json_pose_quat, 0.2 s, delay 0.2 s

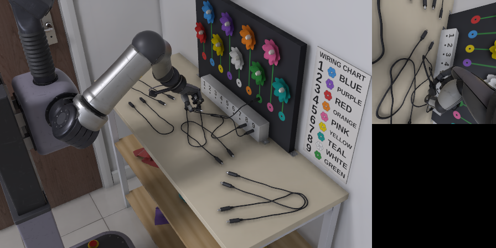R 514 -30 82, 10 -58 -81, 86 46 -22, 2, tips 14 28 90, 16 48 92, 6 38 53, -9 36 47. Base. Camera -104 -1130 1013, 36 70 -62, 87 -50 -6
{"arm": {"position": [0.514, -0.030, 0.082], "rotation": [0.196, 0.458, 0.833, -0.242], "gripper": 0.002, "thumb": [0.014, 0.028, 0.090], "index": [0.016, 0.048, 0.092], "middle": [0.006, 0.038, 0.053], "ring": [-0.009, 0.036, 0.047]}, "base": [0.000, 0.000, 0.000]}

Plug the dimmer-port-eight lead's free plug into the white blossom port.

{"arm": {"position": [0.550, -0.023, 0.092], "rotation": [0.248, 0.163, 0.931, -0.212], "gripper": 0.000, "thumb": [0.016, 0.039, 0.085], "index": [0.017, 0.037, 0.086], "ring": [-0.009, 0.035, 0.048]}}
